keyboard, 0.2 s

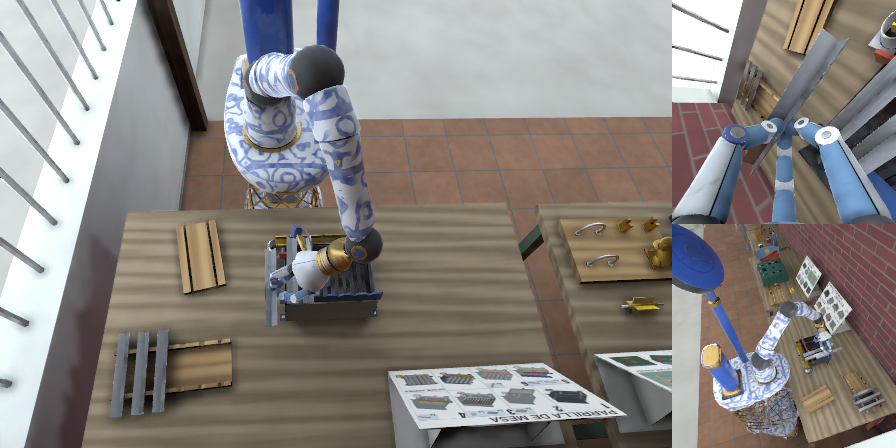R -82 922 341, -71 69 -12, 69 72 1, 0, tips 0 -8 146, 5 4 146, -5 4 146. Base. Camera 1114, 5 87 48, 100 -6 0

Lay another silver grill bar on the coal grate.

> d39 r13 w27 k1 e1 z25
